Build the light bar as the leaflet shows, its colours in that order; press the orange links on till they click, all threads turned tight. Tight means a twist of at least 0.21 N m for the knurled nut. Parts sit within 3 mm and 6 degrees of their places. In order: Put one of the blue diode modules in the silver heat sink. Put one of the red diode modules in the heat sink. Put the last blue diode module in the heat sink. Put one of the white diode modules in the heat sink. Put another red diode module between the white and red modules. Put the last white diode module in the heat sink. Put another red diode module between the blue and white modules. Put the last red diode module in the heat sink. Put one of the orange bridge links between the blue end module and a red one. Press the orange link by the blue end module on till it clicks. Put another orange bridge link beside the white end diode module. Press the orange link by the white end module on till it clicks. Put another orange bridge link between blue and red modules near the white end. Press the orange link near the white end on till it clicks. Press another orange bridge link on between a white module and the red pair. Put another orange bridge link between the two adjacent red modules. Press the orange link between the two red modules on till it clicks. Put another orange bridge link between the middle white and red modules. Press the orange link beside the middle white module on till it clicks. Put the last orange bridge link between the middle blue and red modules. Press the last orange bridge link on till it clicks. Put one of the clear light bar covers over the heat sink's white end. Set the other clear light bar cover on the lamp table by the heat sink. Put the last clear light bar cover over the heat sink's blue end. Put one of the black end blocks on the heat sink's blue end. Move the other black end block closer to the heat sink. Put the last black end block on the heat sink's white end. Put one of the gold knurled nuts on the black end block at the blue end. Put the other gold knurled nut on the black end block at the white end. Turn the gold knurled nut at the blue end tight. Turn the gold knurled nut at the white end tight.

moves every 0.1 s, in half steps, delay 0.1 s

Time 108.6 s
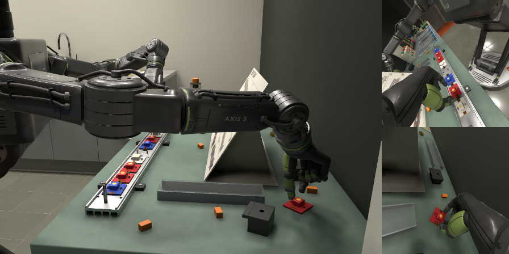C515 R558577404499600500575501566015t515525624i515568625m507543574r490540566l479539560e470522366 L462556519500600500514500599016t515475624i515431625m506457574r490460566l478461559e407534573

R497496500500500500500
hold
hold
R500500503
R502504507
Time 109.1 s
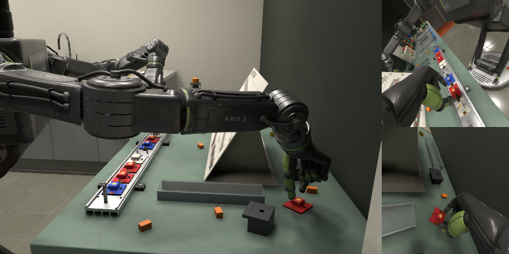C515 R558577404500600500575500566015t515525624i515568625m507543574r490540566l479539560e470522366 L462556519500600500514500599016t515475624i515431625m506457574r490460566l478461559e407534573

R503510508500502500500
R505516510
R502522507
R499522502
R498516499
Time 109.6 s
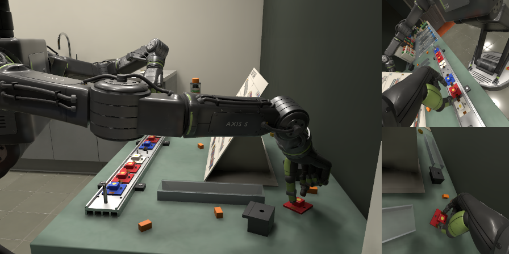C515 R560581406500600500575500566015t515525624i515568625m507543574r490540566l479539560e471525369 L462556519500600500514500599016t515475624i515431625m506457574r490460566l478461559e407534573

R497510497
R496504499
hold
hold
R497496500500502500500t500504500i500496500
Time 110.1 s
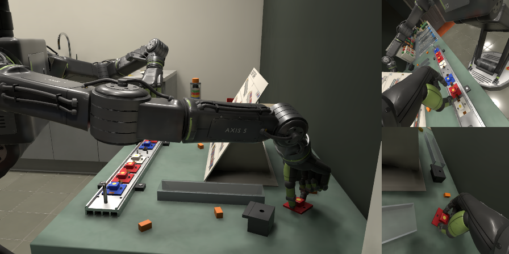C515 R560584406500600500575500566015t515525624i515568625m507543574r490540566l479539560e471526370 L462556519500600500514500599016t515475624i515431625m506457574r490460566l478461559e407534573

R497492500
R497492497499502502500t500504500i500496500
R496494499t500504500i500496500
Ri500496500
R497496500t500505499i500494499
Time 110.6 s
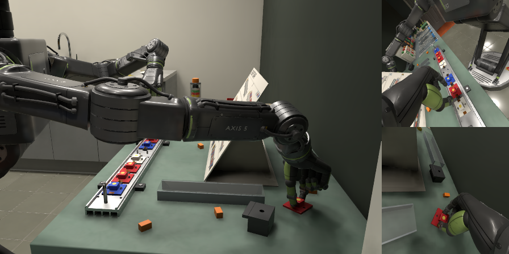C515 R560583406500600500576500565009t515530624i515564626m507543574r490540566l479539560e471525369 L462556519500600500514500599016t515475624i515431625m506457574r490460566l478461559e407534573

Rt502518494i503483494m500500498r500501498l500501498
Rt503529488i505472487m500500497r500500497l501500497
Rt503531486i506470485m500500497l501500497
Rt503532486i505469485m500500497r500500497l501500497
Rm500500497r500500497
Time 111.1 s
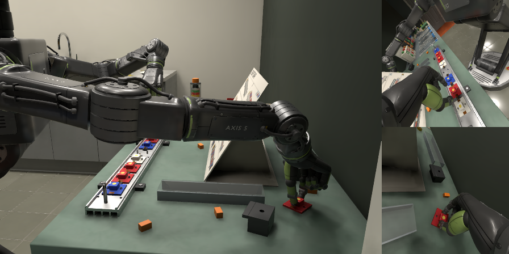C515 R560583406500600500576500565006t515532624i516562625m507543571r491540563l479539557e471525369 L462556519500600500514500599016t515475624i515431625m506457574r490460566l478461559e407534573

Rm500500497l500500498
R497490500t505532486m500500497r500500497l500500498
R497474500
R483454501501496498500m500500497r499501497l500501498e496474478
R456436501501492498500e478460443
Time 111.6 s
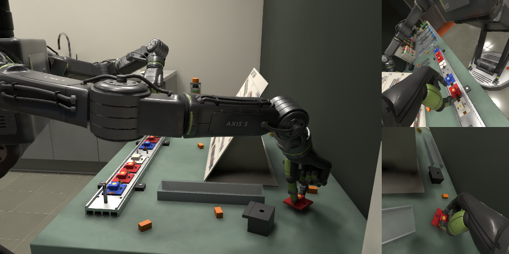C515 R560580406500600500576500565006t515532624i515562625m507543567r491540558l479540553e471524369 L462556519500600500514500599016t515475624i515431625m506457574r490460566l478461559e407534573

R426438499500490500500
R402456499500486500500m500501498r500501499l500501499
R387474502500484500500
R383488504499482502500
R384496511500482503500m500501499r500502499l500501499e446492440
